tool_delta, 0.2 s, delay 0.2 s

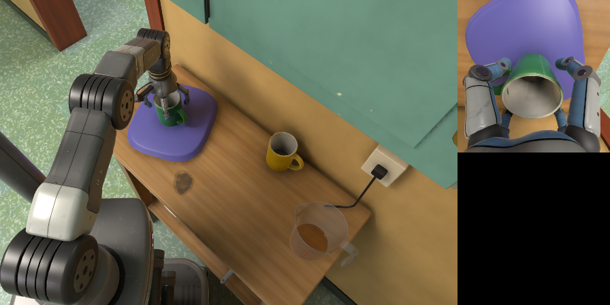R -164 824 631, 1 100 0, -11 0 99, 89, tips 0 -51 123, 51 0 123, 0 51 123, -55 0 123. Camera 918, 2 87 49, 100 -2 0

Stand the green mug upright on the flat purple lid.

R501500498500500500509t500494500i507500500m500507500r497500500
